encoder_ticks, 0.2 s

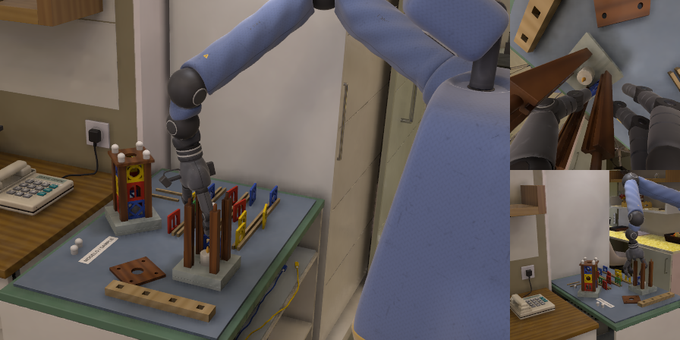R joints 114 18 -125 105 -64 27 -156, 678 -59 122, -21 -7 -97, 83 -53 -14, 33, tips 0 -17 176, 15 56 178, -15 20 177. Torso joints 650. Base. Camera -287 1128 930, 53 -75 -39, -81 -58 4
3350,2249,623,3245,1320,2357,277,33,0,-17,176,15,56,178,-15,20,177,650,0,0,2048

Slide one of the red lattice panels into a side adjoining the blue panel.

3350,2249,623,3245,1320,2357,278,30,0,-14,176,15,57,178,-15,20,178,650,0,0,2048
